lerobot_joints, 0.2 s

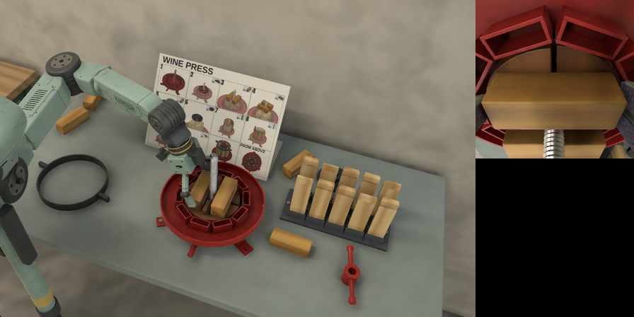R joints -11 95 81 121 89 75 158, 486 -405 108, 0 -37 -93, 100 0 0, 114. Torso joints 619. Base. Camera -263 -708 1068, 67 19 -72, 32 -94 6
{"j1.pos": -10.7, "j2.pos": 95.4, "j3.pos": 80.5, "j4.pos": 121.2, "j5.pos": 88.5, "j6.pos": 75.0, "j7.pos": 158.1, "grip.pos": 95, "t1.pos": 619.2, "forward.pos": 0.0, "left.pos": 0.0, "turn_left.pos": 0.0}

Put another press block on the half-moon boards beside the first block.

{"j1.pos": -10.8, "j2.pos": 95.4, "j3.pos": 80.5, "j4.pos": 121.3, "j5.pos": 88.5, "j6.pos": 75.0, "j7.pos": 158.0, "grip.pos": 100, "t1.pos": 619.1, "forward.pos": 0.0, "left.pos": 0.0, "turn_left.pos": 0.0}
